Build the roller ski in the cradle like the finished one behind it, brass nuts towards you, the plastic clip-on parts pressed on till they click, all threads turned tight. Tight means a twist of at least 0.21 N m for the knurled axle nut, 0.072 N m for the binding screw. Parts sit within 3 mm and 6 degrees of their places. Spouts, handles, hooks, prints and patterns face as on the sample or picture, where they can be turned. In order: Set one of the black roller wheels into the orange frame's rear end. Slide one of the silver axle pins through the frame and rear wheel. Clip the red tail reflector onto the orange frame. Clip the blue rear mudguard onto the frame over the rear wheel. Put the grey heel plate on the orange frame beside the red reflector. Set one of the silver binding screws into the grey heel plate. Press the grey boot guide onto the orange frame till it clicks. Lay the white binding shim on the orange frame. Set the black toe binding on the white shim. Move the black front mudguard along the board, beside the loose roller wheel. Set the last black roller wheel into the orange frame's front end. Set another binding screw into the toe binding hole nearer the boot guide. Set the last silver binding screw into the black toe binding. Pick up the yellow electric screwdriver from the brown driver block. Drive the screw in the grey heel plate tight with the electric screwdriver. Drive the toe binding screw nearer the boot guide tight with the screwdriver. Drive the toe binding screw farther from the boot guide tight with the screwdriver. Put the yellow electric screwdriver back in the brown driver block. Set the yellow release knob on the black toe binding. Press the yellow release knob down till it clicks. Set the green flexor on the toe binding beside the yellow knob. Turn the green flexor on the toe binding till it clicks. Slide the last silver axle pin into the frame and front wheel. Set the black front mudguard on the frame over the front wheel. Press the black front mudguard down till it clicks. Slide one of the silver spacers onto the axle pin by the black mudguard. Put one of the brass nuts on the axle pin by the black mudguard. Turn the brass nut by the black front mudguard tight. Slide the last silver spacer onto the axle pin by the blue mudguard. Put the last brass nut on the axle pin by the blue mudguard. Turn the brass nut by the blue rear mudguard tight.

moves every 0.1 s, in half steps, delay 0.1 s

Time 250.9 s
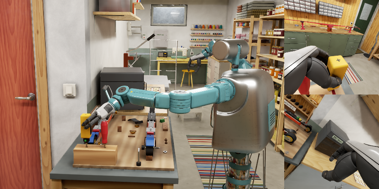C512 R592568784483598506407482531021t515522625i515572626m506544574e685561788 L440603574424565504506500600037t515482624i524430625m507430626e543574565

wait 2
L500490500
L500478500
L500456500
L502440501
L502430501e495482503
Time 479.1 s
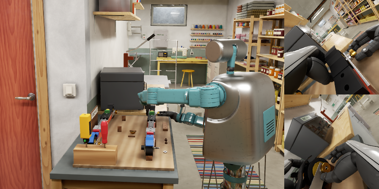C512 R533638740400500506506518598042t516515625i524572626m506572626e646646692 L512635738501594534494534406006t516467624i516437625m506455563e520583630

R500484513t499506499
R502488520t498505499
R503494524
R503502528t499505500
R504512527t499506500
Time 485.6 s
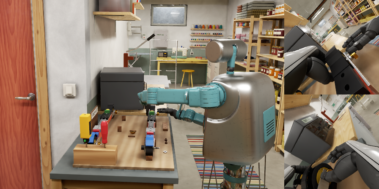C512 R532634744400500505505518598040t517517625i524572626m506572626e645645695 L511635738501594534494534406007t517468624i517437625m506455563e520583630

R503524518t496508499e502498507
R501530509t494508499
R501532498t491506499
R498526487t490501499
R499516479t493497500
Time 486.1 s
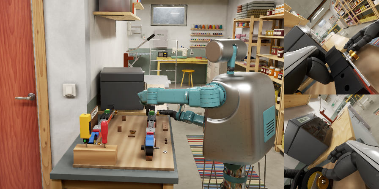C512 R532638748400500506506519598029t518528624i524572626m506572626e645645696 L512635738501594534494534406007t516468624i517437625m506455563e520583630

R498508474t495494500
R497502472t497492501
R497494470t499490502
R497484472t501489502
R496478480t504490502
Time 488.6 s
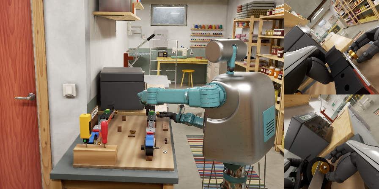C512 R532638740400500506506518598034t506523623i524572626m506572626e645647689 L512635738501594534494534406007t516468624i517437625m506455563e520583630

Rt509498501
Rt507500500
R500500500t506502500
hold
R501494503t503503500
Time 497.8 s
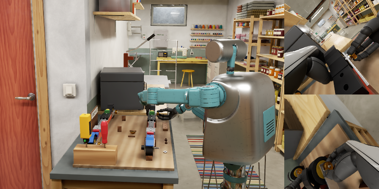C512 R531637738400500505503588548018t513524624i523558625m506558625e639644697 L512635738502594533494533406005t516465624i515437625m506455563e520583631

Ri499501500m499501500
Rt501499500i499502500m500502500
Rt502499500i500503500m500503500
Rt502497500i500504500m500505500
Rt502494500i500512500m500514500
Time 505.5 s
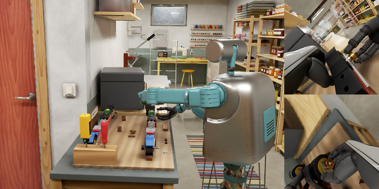C512 R530635737400499505502589546039t516516624i523574625m505567624e637644697 L512634738502594534494534406021t514478624i516427625m506457569e520582630

Rt500503500m504517501 L499504504m500499503
Rm504517501 Lt503502501i500502500
Rm504518501 Lt502500501
Ri500498500 Lt502498501
Rm502517501 Lt502497500
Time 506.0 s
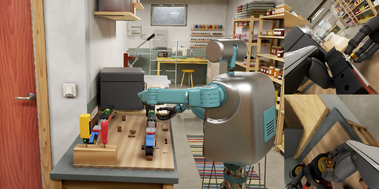C512 R530635736400499506502589545036t515521624i524574625m507571624e637644696 L512635738502594534494534406025t515483625i515429626m506456574e520583631

Ri500497500 Lt502496500
Rm501516500 Lt502495500
Lt501494500i500505500
Rm501515500 Lt500494500
Rm500515500 Lt500494500i500506500
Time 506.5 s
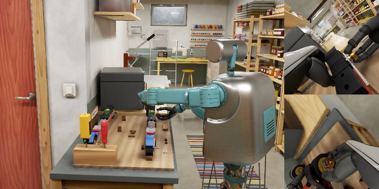C512 R530635737400499506502589545037t515521624i524573626m507573625e637644696 L512635738502594534494534406019t515478625i515431626m506456574e520583631

Ri499497499 Lt500494500i500506500
Lt501494500i500506500
Lt501494500i500501500
Lt501494499
Lt501494499
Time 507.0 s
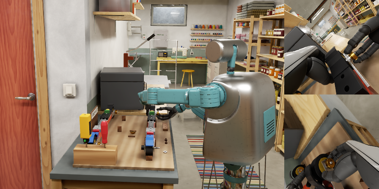C512 R530635737400499506502589545036t515521624i524572625m507573625e637644696 L512634738502594534494534406010t514470625i515435626m506456574e520583631

Lt501497499
Rm500514500 Lt502488496i502516495m500500499
Ri500498500 Lt503476491i504528489m500500497
Lt503479492i504525490
Ri500499500 Lt502485495i502518494m500500497
Lt502481494i502520493m500500497
Rm501513500 Lt502482494i502519493m500500497
Lm500500497
Lt503484495i503517494m500500497
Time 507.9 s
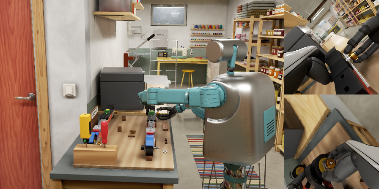C512 R530635737400499506502589546036t515521624i524572625m506573625e637644696 L512635738502594534494534406006t514468624i515437625m506456569e520583631

Lm500500497
Lm500500497
L498504506t502484495m500500497
Ri499500500
Ri499500500m501512500 Lt502482494i503518494m500499498
Ri500500499 Lt503479492i504522492
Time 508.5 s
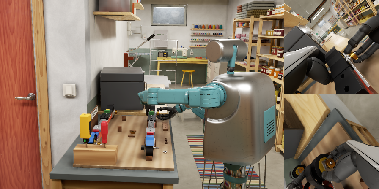C512 R530635737400499506502589546037t515521624i524572625m506573625e637644696 L512635738502594534494534406006t515468624i516437625m507456564e520583631

Ri501500500 Lt502484495i502517495
Lt502481493i502520492m500500499
Lt502476491i503525490
R507520511507500498500i500499500 Lt503472488i505528487
R507520511513500498500 L501504504t503473489i504527488
R508520513524500497500e524502504 Lt501473489i501528487
R508518515533500496500m501511500e526504504 Lt503469487i503531485
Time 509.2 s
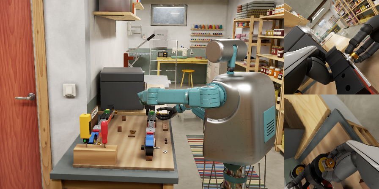C512 R530635737400499506502587549037t515521624i524573625m506573625e637644696 L512635738502594534495534406006t516467624i518438626m507455562e520583631

R506516513539500498500 Lt504466484i505534483
R503514509540500499500
R504512508540500499500m500507500 Li506533483
R502508507540500499500m500504500
R501506504540500499500m499501500
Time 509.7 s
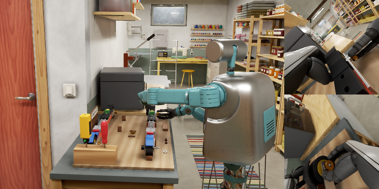C512 R531636738400500506505568573040t515521624i524572625m507580626e641645695 L512635738502594534494534406006t514467624i515438625m507455562e520583631

R499502502540498499500m499498500
R501500503539500498500m499493500e510502495
R501498503534500499500m500492500
R500500500525500500500
R498500499517500499500
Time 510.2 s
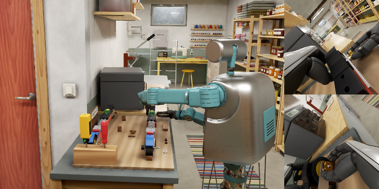C512 R531637739400500506505539592038t515521624i524572625m506576626e644646693 L512635738502594534494534406006t514467624i516438625m507455562e520583631

Rm500498500
hold
R500502500500500500500
Rt500504500i500495500m500494500
hold
Rt500504500i500495500m500494500
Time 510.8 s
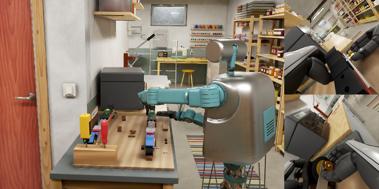C512 R531637738400500506506531595035t516521624i524571625m507571626e644646691 L512635738502594534494534406006t514467624i516438625m507455562e520583631

Rt500504500i500495500m500494500
Rt499499500i500495500m500494500
R501502503i500495500m500494500
Ri500495500m500497500
Ri500495500m500500499
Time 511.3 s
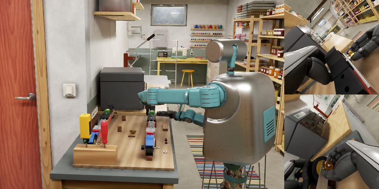C512 R531637739400500506506531595024t515523624i524563625m507562626e644646691 L512635738502594534494534406006t514467624i516438625m507455562e520583631

L499502502
Rt501514497i498495498m499492497
Rt502526493i497490496m499487495
Rt502522494i498491496m499489496
R500502500497500501500t502522494i498490496m500489496
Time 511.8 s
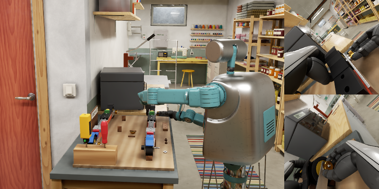C512 R531637739400500506506531595020t516525624i523560625m506560625e644646691 L512635738502594534494534406006t514467624i516438625m507455562e520583631

R500502500492500499500t501523493i498489496m500488495
R500502500483500501500
R499502502474500502500
R499502502466500501500t502525492m498487494
R500502500463500503500t504528490i498488495m498486493
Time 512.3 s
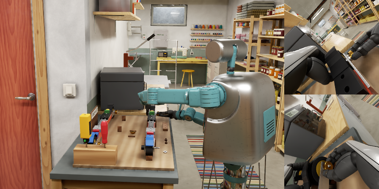C512 R531637739400500506505545589020t514525624i524560625m507560625e644646692 L512635738502594534494534406006t514467624i516438625m507455562e520583631

R500502500461500502500t506531489i498486495m498484492e494494517
R500504500461500502500t508532488i497486494m499483491
R500504500461498502500
R500504500460498501500i496486494
R501504498461500502500
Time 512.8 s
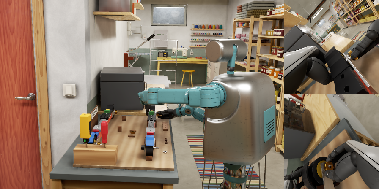C512 R531637739400499506504572569018t509527623i524559625m506560625e642645696 L512635738502594534494534406006t514467624i516438625m507455562e520583631

R500500500463500503500t511528490m500487494
R500500500468500500500t512529489
R500500500477500501500t513531488i497485494m499486493
R500500500487500502500t514531488m498485492
Rt515531488
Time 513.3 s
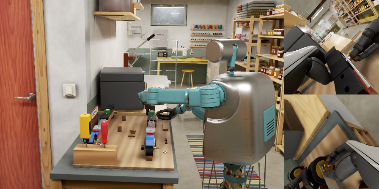C512 R531637738400500506503588548017t508527623i523559625m508559625e639644697 L512635738502594533494534406005t515467624i516438625m507455562e520583631

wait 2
Rt516531488m497484492
hold
R501498503
R501498504497500501500t516532487m496484491
hold
Rt517532487m496483491
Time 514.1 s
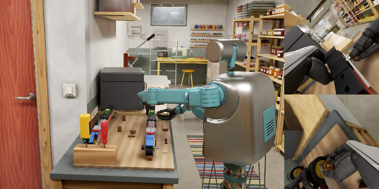C512 R531637738400500506503588547017t510527623i523560625m509558625e639644697 L512635738502594533494533406005t515466624i516437625m507455562e521583631

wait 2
Rt514525492i498488496m496486493
Rt505509498i499496498m498496498
Rt500499500i500501500m500501500
Rt500499500i500501500m501501500
Rt501498500i500502500m501502500
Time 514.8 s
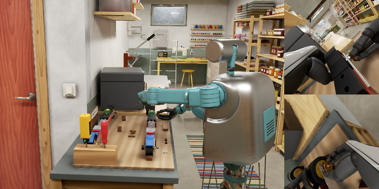C512 R531637738400500506503588547019t509526624i523561625m509559625e639644697 L512635738502594533494533406005t515466624i516437626m507455562e521583631

R499500502t501498500i500502500m500502500
Rt502495500i500506500m500507500
Rt504494500i500511500m500513499
Rt504497500m498515499
Rt504500501i500506501m497515500 Lt506468485
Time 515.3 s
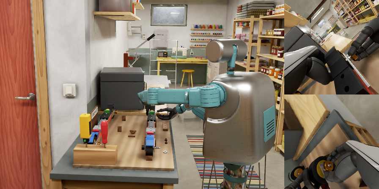C512 R531636738400500506502588547030t511521624i523567625m509564625e638644697 L512635738502594534494534406005t515466624i516437625m507455562e520583631

Ri500501500m497513500 Lt505474489i505529487
R503514503503500497500t501502501m497512501 Lt504481494i503522492m500499499
R504516501509500497500t501501500m496512501 Lt503482494i503520492
R506518502520500498500e519504500 Lt504478492i504524491
R505518504528500497500 Lt505474490i505527489m500500501
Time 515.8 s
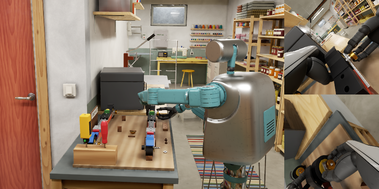C512 R530635738400500506502586550036t515521625i523572625m506571624e638644697 L512635738502594534494534406007t515467624i515437625m507454562e521583631

R506518506535500497500 Lt505471488i506530487
R506516508537502497500m500511501 Lt506468486i507533484
R504514506539500498500m501509501 Lt506467485i507534483
R503512505539500498500
R503508505539500498500m500504500
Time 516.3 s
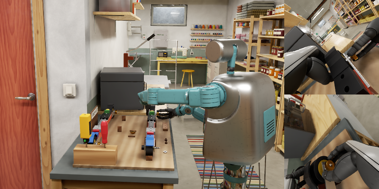C512 R531636738400500506504567574038t515521624i523572625m504577625e641645695 L512635738502594534494534406006t515467624i515438625m507454562e520583631

R501504503539500498500m501501500e513504494
R500500500539500498500m502495500
R500500500534500499500m502492500
R501500498526500498500m501492500
R500500500517500499500
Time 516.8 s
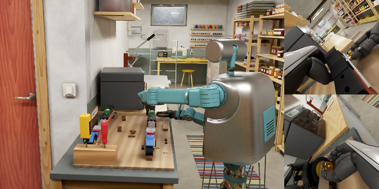C512 R531637739400500506506539592038t515521624i523572625m506577626e644646692 L512635739502594534494534406006t515467624i515438625m507454562e520583631

hold
hold
hold
Rt500504500i500496500m500494500
hold
Rt500504500
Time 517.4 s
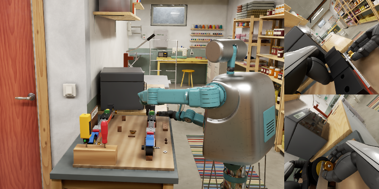C512 R531637739400500506506532595035t515521624i523571625m506572626e644646691 L512635739502594534494534406006t515467624i515438625m507454562e520583631

Rt500499500i500496500m500494499
Ri500496500m500494500
hold
Ri500496500m500495500
Ri500496500m500499500
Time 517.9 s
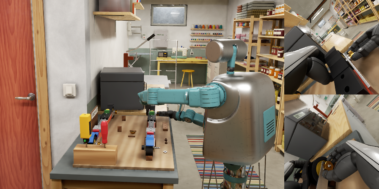C512 R531637739400500506506532595026t515522624i523565625m506562626e644646691 L512635739502594534494534406006t515467624i515438625m507454562e520583631

hold
Ri500496500
Ri500496500
Rt500508499i500498499m500496498
Rt501518496i499494497m499491496
Rt502522494i498492496m499489495
R500502500498500499500t502524493i498490496m499488495
R500502500494500500500 Lt505466485
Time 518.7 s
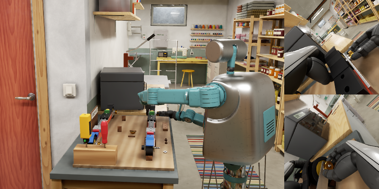C512 R531636739400500506506532595020t516525624i523560624m506561625e644646691 L512635739502594534494534406006t515467624i515438625m507454562e520583631

R502502501483500501500i499489497
R502502501472500501500m500488495
R499502502466500501500t502526492i498488496m499486494
R500502500464500501500t504529490i497487495m499484493e496494520
R500504500461500502500t506532488i497486494m499482491
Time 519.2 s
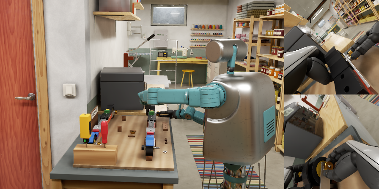C512 R531637739400500506505551586019t512525624i524559625m506561625e643646693 L512635738502594534494534406006t515467624i515438625m507454562e520583631

R500504500461498502500
R500504500461498502500
R500502500461500502500t509532488
R501502498461500502500
R501502498461500502500t513532488i496488495
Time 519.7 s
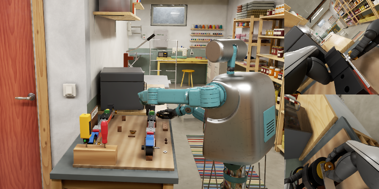C512 R531637739400500506504577564018t508526624i525558624m509561625e641644696 L512635738502594534494534406006t515467624i515438625m507454562e520583631

R501502498468500502500
R500500500479500501500t515532488i496486495e494496511
R500498500487500500500
hold
Rt517532487i498485493m496483491
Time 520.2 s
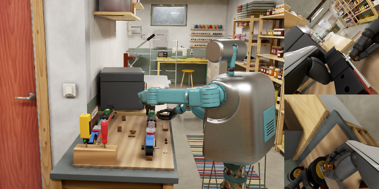C512 R531637738400501506503588547017t508527623i523559625m509559625e639644698 L512635738502594533494534406006t515467624i515438625m507454562e520583631

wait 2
Rt509517496i497492497m498491496
Rt499500500i499500500m501500500
Rt499499500i499501500m500501500
R501500503t500498500i499501500m500502500
Rt501498500i499502500m500502500
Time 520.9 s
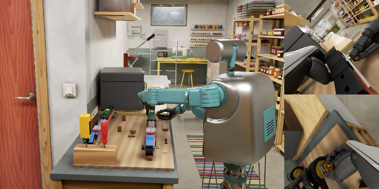C512 R531637738400500506503588547020t508526623i525561625m510561625e639644698 L512635738502594534494534406006t515467624i515438625m507454562e520583631

Rt501497500i499502500m500502499
Rt504492500i500510500m500511499
Rt505494501i500513500m500514499
Rt505498500i500510500m497515499
Rt504502500i500503500m497513500 Lt503473489i505529487
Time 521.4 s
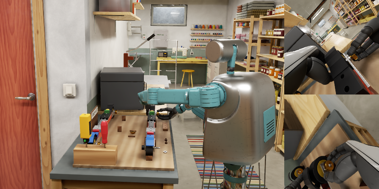C512 R531636738400500506502588547033t511519624i524569625m509566624e638643698 L512635738502594534494534406006t515467624i515438625m507454562e520583631

R505514504503500499500t502503500m496512500 Lt502480493i504522491m500500499
R506516502505500497500m497512501 Lt502485495i503517494
R506518502513500498500m497512501 Lt502483495i502519493
R506518502524500497500 Lt501484495i502518494
R505518504533500496500t501500500 Lt501485495i502517494m500500501
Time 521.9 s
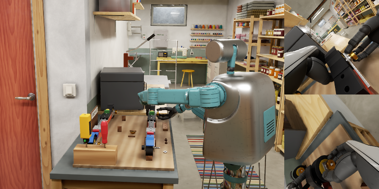C512 R530635738400499505502585552035t514521624i524572625m505571624e639644698 L512635738502594534494534406007t515468624i516437626m507454561e520583631

R506516508535502495500m499511501 Lt502484495
R506516508537500495500m500510501
R503512505539500498500
R503510505539500498500e517504493
R501506503539500498500m500503500e515504494 Lt502483494i503519493
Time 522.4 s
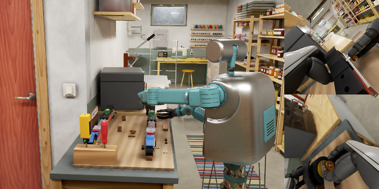C512 R531636739400500506505564576039t515521624i524572625m504578625e642645695 L512635739502594534494534406007t514468624i515437626m507455562e520583631

R500502500538500500500m501499500 Lt503479492i504522491
R500500500536500499500m502493500 Lt503475490i504525489
R501502498530498497500m502492500 Lt504472489i506528488
R500500500521498499500m501493500 Lt502476491i501525489
R501498498513500500500 Lt499472489i497528487
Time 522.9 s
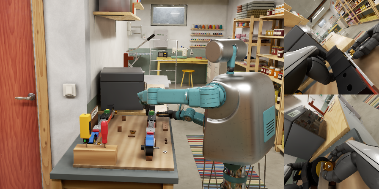C512 R531637739400500506505537593038t515521624i524572625m506576625e644646692 L510635739501594534495534406007t519468624i524438626m507454562e520583631

R500500500 Lt503469487i502531485
Lt503466484i501534482
hold
Rt500503501i500496501m500495500 Lt505472488i504527487
Lt505479493i504521492m500500499
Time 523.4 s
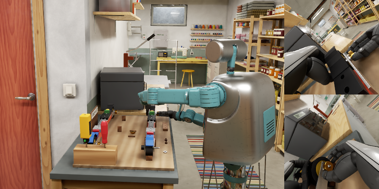C512 R531637739400500506505531595036t515521624i524572625m506572625e644646691 L512635739502594534494534406007t514468624i516438625m507454562e520583631

Rt500504500i500495500m500495500 Lt504484495i502516494
Rt499500500i500493500m500495500 Lt503482494i501518493
Rt500499500i500493500m500495500 Lt503478492i501521491m500500501
Rt500499500i500494500m500495500 Lt504482494i502518493m500500501
Ri500493500m500495500 Lt505478493i504521492
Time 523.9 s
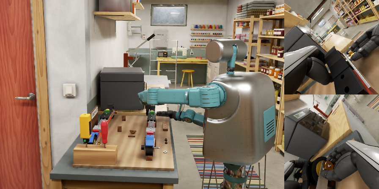C512 R531637739400500506505531595026t515522625i524563626m506564626e644646691 L512635739502594534494534406007t514468624i515438625m507454562e520583631

Ri500493500m500495500 Lt506475491i505524490
Ri500497500m500494500 Lt506472489i505527488
Rt500503500i500497499m500499500 Lt504475490i501525489
Rt501517496i498493497m500495497 Lt499472488i495528486
Rt502529492i497486495m499490494 Lt504469486i503531485
